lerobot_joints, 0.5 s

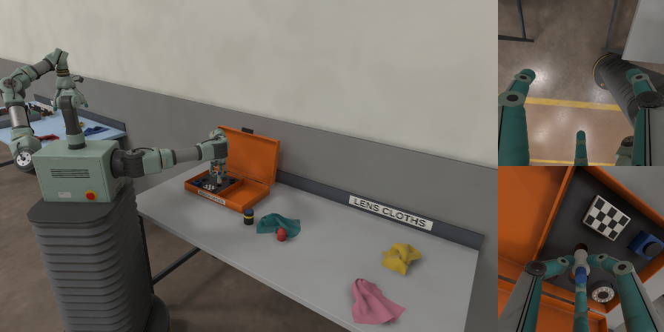R joints 91 67 -100 79 -117 97 108, 490 -517 90, 0 0 -100, 59 81 0, 21, tips 0 -19 146, 16 9 147, -15 8 146. L joints 141 29 -117 66 -104 140 -112, 493 251 495, 0 0 -100, 0 -100 0, 142, tips 0 82 147, 71 -41 147, -71 -41 147. Torso joints 368. Base. Camera -1206 -702 966, 90 1 -43, 1 -100 1
{"right_j1.pos": 91.2, "right_j2.pos": 67.2, "right_j3.pos": -100.2, "right_j4.pos": 79.1, "right_j5.pos": -117.4, "right_j6.pos": 96.8, "right_j7.pos": 108.5, "right_grip.pos": 14, "right_thumb_x.pos": 0.0, "right_thumb_y.pos": -19.0, "right_thumb_z.pos": 146.2, "right_index_x.pos": 16.4, "right_index_y.pos": 8.8, "right_index_z.pos": 146.5, "right_middle_x.pos": -15.1, "right_middle_y.pos": 8.5, "right_middle_z.pos": 146.3, "left_j1.pos": 141.4, "left_j2.pos": 29.0, "left_j3.pos": -117.4, "left_j4.pos": 65.6, "left_j5.pos": -104.5, "left_j6.pos": 140.1, "left_j7.pos": -111.6, "left_grip.pos": 100, "left_thumb_x.pos": 0.0, "left_thumb_y.pos": 82.0, "left_thumb_z.pos": 146.6, "left_index_x.pos": 71.1, "left_index_y.pos": -41.1, "left_index_z.pos": 146.5, "left_middle_x.pos": -71.1, "left_middle_y.pos": -41.0, "left_middle_z.pos": 146.5, "t1.pos": 368.4, "forward.pos": 0.0, "left.pos": 0.0, "turn_left.pos": 0.0}

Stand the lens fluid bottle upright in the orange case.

{"right_j1.pos": 90.3, "right_j2.pos": 67.5, "right_j3.pos": -100.0, "right_j4.pos": 79.5, "right_j5.pos": -117.3, "right_j6.pos": 95.8, "right_j7.pos": 109.1, "right_grip.pos": 4, "right_thumb_x.pos": 0.0, "right_thumb_y.pos": -9.3, "right_thumb_z.pos": 141.9, "right_index_x.pos": 1.9, "right_index_y.pos": 2.2, "right_index_z.pos": 139.0, "right_middle_x.pos": -2.1, "right_middle_y.pos": 1.4, "right_middle_z.pos": 139.4, "left_j1.pos": 141.4, "left_j2.pos": 29.0, "left_j3.pos": -117.5, "left_j4.pos": 65.6, "left_j5.pos": -104.5, "left_j6.pos": 140.1, "left_j7.pos": -111.6, "left_grip.pos": 100, "left_thumb_x.pos": 0.0, "left_thumb_y.pos": 82.0, "left_thumb_z.pos": 146.6, "left_index_x.pos": 71.1, "left_index_y.pos": -41.1, "left_index_z.pos": 146.5, "left_middle_x.pos": -71.1, "left_middle_y.pos": -41.0, "left_middle_z.pos": 146.5, "t1.pos": 368.4, "forward.pos": -0.2, "left.pos": -0.1, "turn_left.pos": 0.0}
